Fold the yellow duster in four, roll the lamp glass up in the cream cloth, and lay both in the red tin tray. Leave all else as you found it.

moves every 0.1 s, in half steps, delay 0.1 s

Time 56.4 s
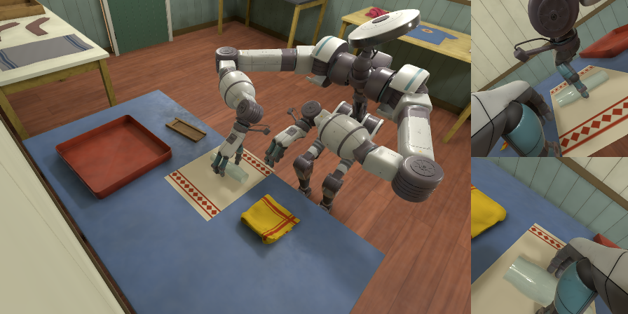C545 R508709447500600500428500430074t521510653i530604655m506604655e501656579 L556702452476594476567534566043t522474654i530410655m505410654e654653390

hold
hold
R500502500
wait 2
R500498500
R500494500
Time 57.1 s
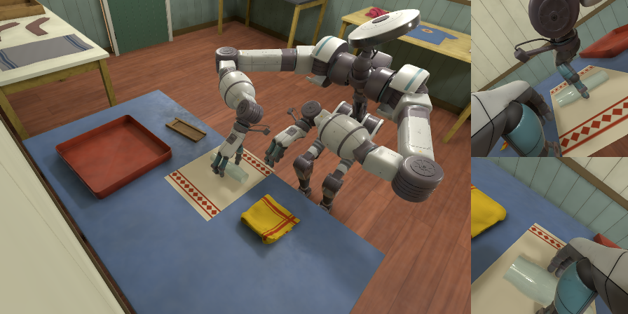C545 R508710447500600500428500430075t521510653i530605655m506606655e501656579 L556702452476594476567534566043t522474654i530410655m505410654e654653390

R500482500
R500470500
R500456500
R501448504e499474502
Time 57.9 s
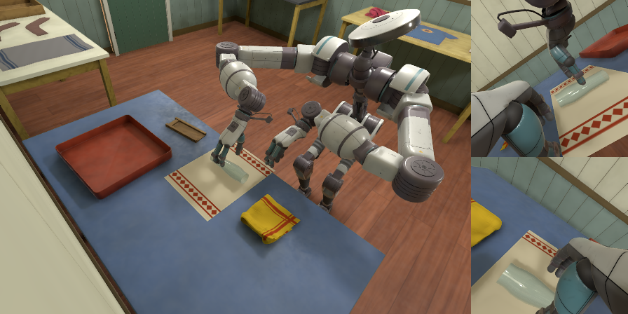C545 R508696451498600498428497430075t521510653i530605655m506606655e501650584 L556702452476594476567534566043t522474654i530410655m505410654e655653390

R499498600489498512500e522504621
R502502601489498512500e529504625
R504504601487500512500e538498626
R507508598487500512500
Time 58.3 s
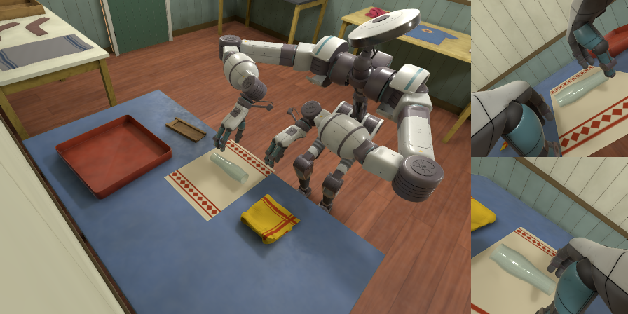C545 R507695472489599489430485430075t521510653i530605655m506606655e505650609 L556702453476594476567534566043t522474654i530410655m505410654e655653390

R516518587487498514500
R527528571487498514500
R526526547490500509500
R522520525493500506500
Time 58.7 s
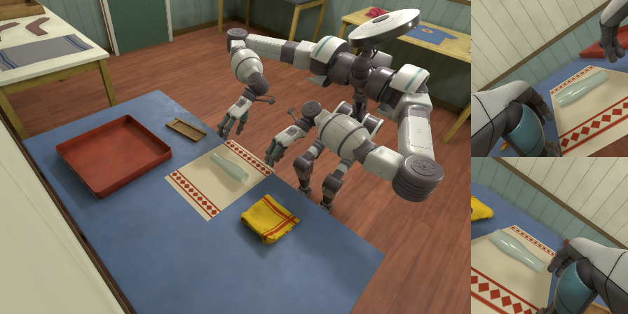C545 R510698490479595479433470432075t521510653i530605655m506606655e515650633 L556702453476594476567534566043t522474654i530410655m505410654e655653390

R511512509497500503500
R503504503
hold
hold
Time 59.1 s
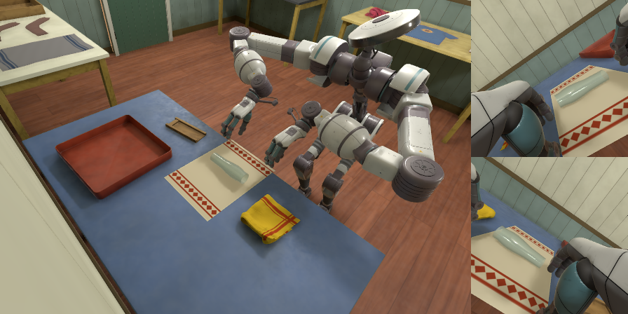C545 R513701494476594476434466434075t521510653i530605655m506606655e517651638 L556702452476594476567534566043t522474654i530410655m505410654e655653390

R500506500498500501500t500503500i500498500m500498500 L499506502499500502500
R500512500499500502500t500506500i500495500m500495500 L497512505
R502522501497500505500t500509500i500491500m500491500 L493522510495500504500
R503528503493500506500t500511500i500490500m500490500 L489530513493500506500
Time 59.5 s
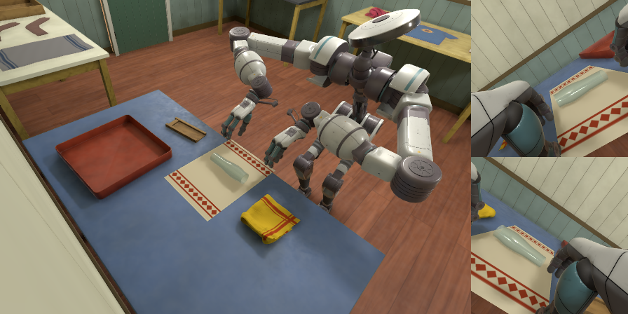C545 R513702494474593475434464434068t521513653i530602655m506603655e518651638 L555704453475593475566536566043t522474654i530410655m505410654e654654390

R504536505491500507500t500511500i500489500m500489500 L488536518494500508500e473522514
R504538505493500506500t500508500i500495500m500495500 L488536518494500508500
R505536503493500506500t500502500i500496500m500496500 L487536514493500506500
R502534501493500506500t500498500i501500500m500499500 L488534510493500506500
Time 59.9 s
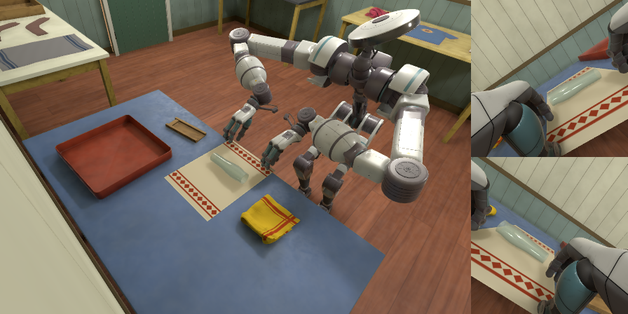C545 R514710494470591470436458436046t522525653i529591655m506592655e519654639 L552711457470591470564542564043t522474654i530410655m505410654e649659393

R499530498t500502499i500496499m500497499 L493528504
R495522497t500501500i500499500m500499500 L494522500e493508506
R494514493t500502500i500499500m500499500 L492516494e497502503
R491510492t500506500i500497500m500498500e493498491 L491510492
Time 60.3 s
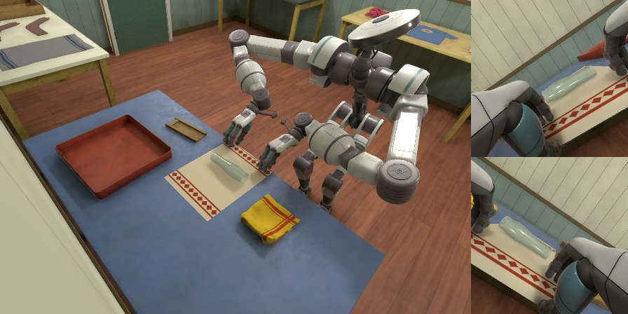C545 R513716494468589468437455437043t522525653i530589654m506590654e518656638 L551717457468589468563545563043t522474654i530410655m505410654e646663395

R492506494t500501500i500500501m500499500 L494506493
R495502495i500501500m500501500 L496502495
hold
hold
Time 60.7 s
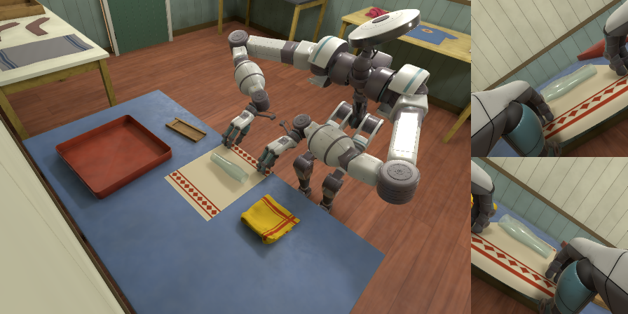C545 R512717492468589468437455437041t522527653i530589655m506589654e517656637 L549718456468589468563545563043t522474654i530410655m505410654e646663395

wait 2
R500502500t500503500i500497500m500496500 L500502500t500496500i500504500m500504500
R500504500t500505500i500496500m500495500 L500504500t500494500i500505500m500505500
Ri500496500m500495500 Lt500494500i500505500m500505500
R500504500500500500500t500504500i500496500m500498500 Lt500495500i500505500m500501500
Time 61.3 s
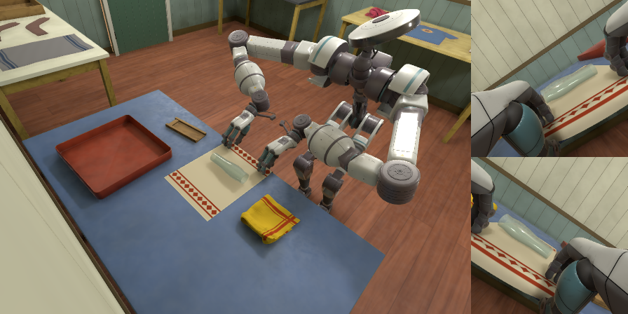C545 R512717492468589468437455437037t522530653i530586654m506588655e517656637 L549718456468589468563546563036t522470654i530414655m505411655e646663395

Rt500504500i500496500m500500499 L500506500t500495500i500505500
Rt500504500i500496500 Lt500494500i500506500
R500504500t500504500i500495500 Lt500494499i500507499
R500504500t500505500 L500506500t500499499i500508499
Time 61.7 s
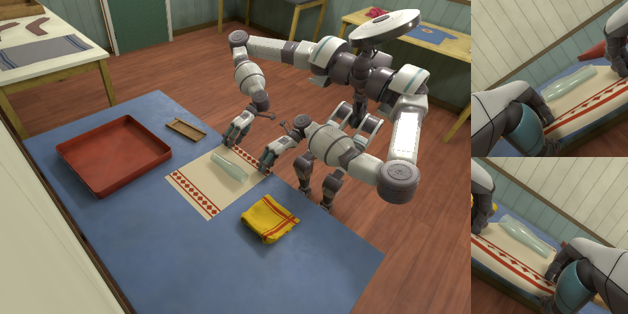C545 R512717493468589468437454437033t521532653i530584655m506588654e517656637 L550718456467589468563546563033t522468654i530416656m505412655e646663395

R501502502t500505500i500493500 L500504500t500495499i500505499m500502500
R501502502t500506499i500492499 L501504502t500492498i500507498m500503499
R501502502t500506499i500492499 L503504503t501488498i500509498m500503499
R501502502t500506500i500491499 Lt501488498i500509498m500503499
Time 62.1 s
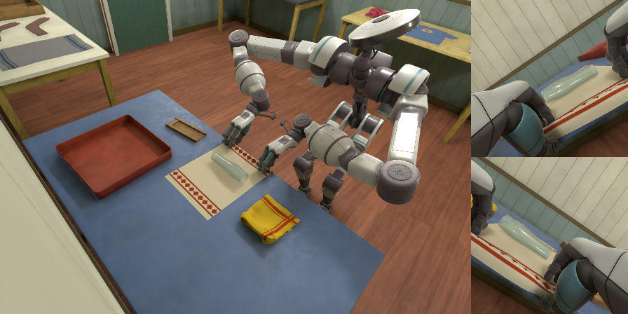C545 R512716493468589467437454437030t521535654i530582656m506588654e518656637 L550718456467589468563546563030t521466654i530418655m505414655e646663395

R501502504t500505500i500491499 L502502501t501490498
Rt500505500i500491499 L501502502
R501504502t500507500i500493499 L501502502t500492498i500507498m500501500
R501504502t500507499i500496498
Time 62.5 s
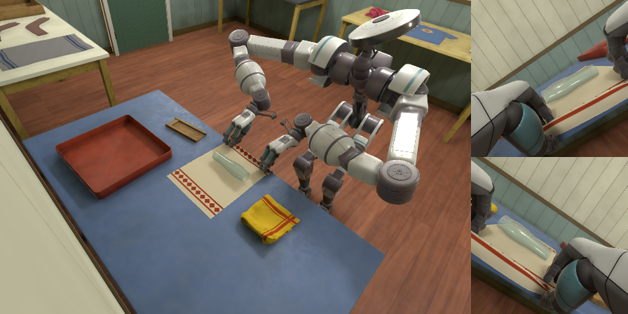C545 R513716494468589467437454437024t521538654i530577656m506588654e518656638 L551717457467589468563546563021t522460653i530422655m505416654e646664395

R501504504t500508499 L501502502m500501500
R501502504t501506498i500493498 L502502501
R501500502t501508497i499491498m500499500 L502500501t501495499i500505499m500501500
R501500502t501510497i499489498m500497500 L502500501
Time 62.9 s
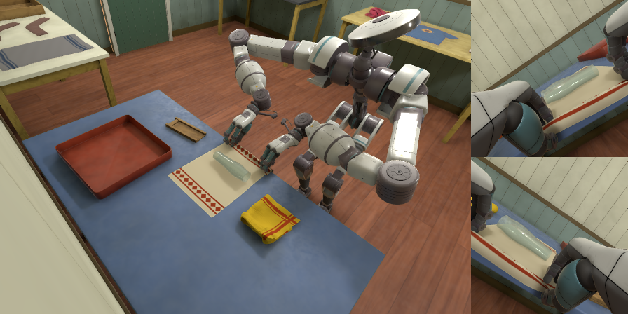C545 R514716494468589468437454437018t521543654i530575655m506588654e518656638 L551717458468589468563545563015t522456652i530424654m506417654e646664395

R501502502 L502500501t500496499m500501500
R501502502 L502500501i499504499m500501500
R501502502i500493498 L501500502
R501502502t501507498 L501500502t500498500m500501500
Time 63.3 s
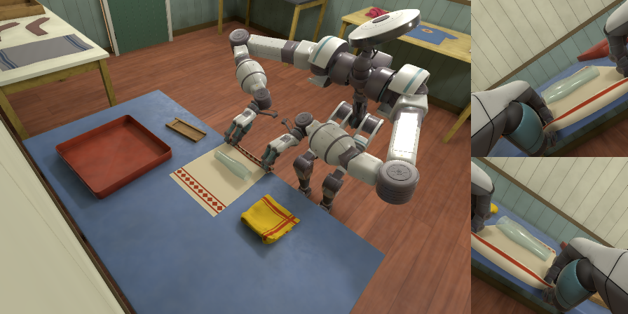C545 R514715495468589467437454437009t522548652i529570654m506585654e519655639 L552717458468589468563545563009t522453651i530427653m506418654e646664395

R501502502m500499500 Lm500501500e496494501
Ri500495498 Li500502500
L500500500t500499500i500503500m500502500
Lt500498500
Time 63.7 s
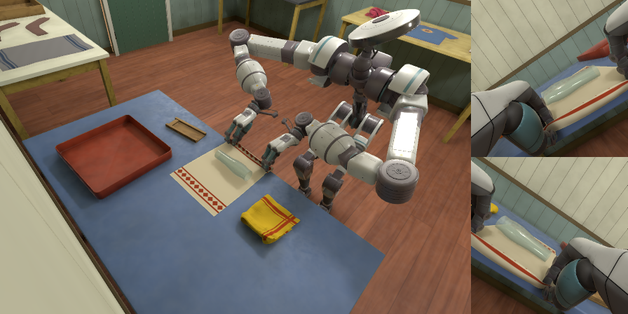C545 R515715495468589468437454437006t522550652i530569654m506584654e519655639 L552717458468589468563545563007t522452651i529429653m506419654e645663395

Lm500502500
Lt500498500i500504499m500502500
Li500503499
Lt500501500i500502500
hold
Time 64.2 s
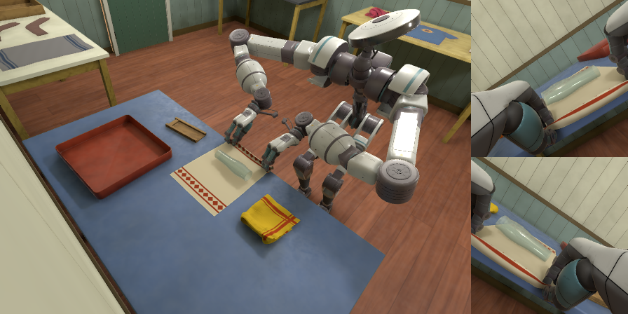C545 R515715495468589468437455437006t522550652i530569654m506584654e519655639 L552717458468589468563545563004t522450651i529430654m506422654e645663395

Rt500506498i500493498m500499499
Rt501510496i500490497m500497499 L500502500t500499500i500502499
R499500498t501511496 L500500500t500498500i500503499
Lt500497500m500501500
R500498500i499490496 L500498500t500497499i500504499
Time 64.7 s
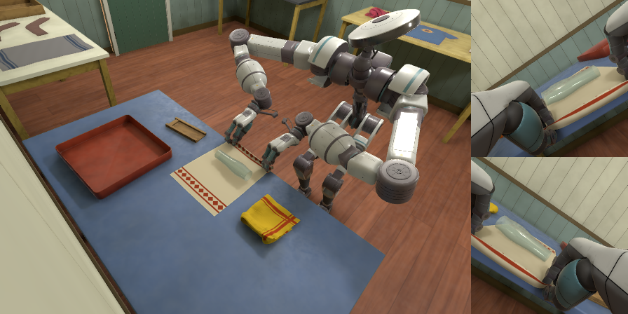C545 R515715495468589468437455437004t522551651i530568654m506582653e519655639 L552716459468589468563545563003t522450651i529430654m506422654e645663395

R498494501t501511496 L499494498t500497499m500502500
R498490499502500499500 L498490499t499500500i500502500m500501500
R495486495503500497500 L495486497503500497500t500499500
R491480492505500495500 L494480493507500494500t500497499i500503499
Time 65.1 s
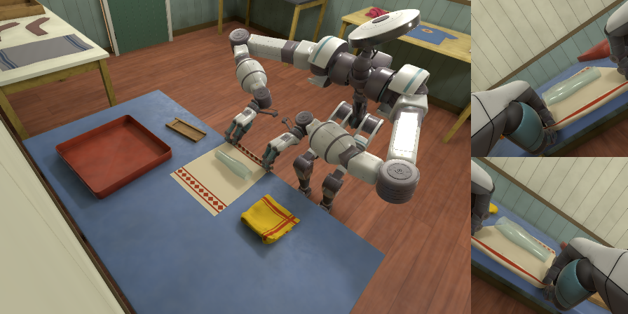C545 R514714495468589468437455437003t522551651i530569654m506581653e519655639 L552715458468589468563545563002t522450652i529431654m506424654e645662395

R488474489508500491500 L490474488508500491500t500496499i500504499m500501500e507476494
R485470483510500491500 L485468485508500491500t500495498i500505498e507472494
R479468477510500491500 L478466479510500491500t500494498m500502499e510476493
R473466472511500488500 L474468474511500488500t501493498i500506498e510474493
